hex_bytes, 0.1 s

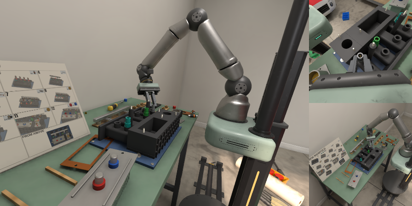R 13 206 730, 31 71 -63, -90 2 -42, 16. Base. Camera 311, 3 26 97, 99 -12 0

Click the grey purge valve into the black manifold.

800800800800800800FF6800800800
